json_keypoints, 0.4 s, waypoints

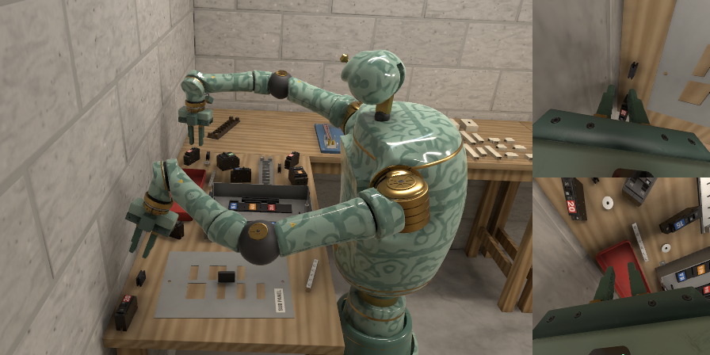R 607 -415 1013, 1 1 -100, -97 24 0, 24. L 670 156 967, 35 16 -92, -93 16 -33, 24. Base. Camera 387 1053 1661, -2 -88 -47, -100 0 4
{"right": {"points": [605.8, -416.1, 1133.2, 627.8, -420.5, 1013.3, 585.4, -410.0, 1013.1]}, "left": {"points": [627.2, 137.1, 1078.0, 649.3, 159.8, 960.2, 690.0, 152.6, 974.6]}, "base": [0.0, 0.0, 0.000]}

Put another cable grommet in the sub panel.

{"right": {"points": [605.6, -416.2, 1133.4, 627.6, -420.5, 1013.5, 585.2, -410.1, 1013.3]}, "left": {"points": [630.1, 137.3, 1064.2, 646.1, 159.2, 944.3, 696.3, 150.8, 961.5]}, "base": [0.1, -0.1, 0.000]}
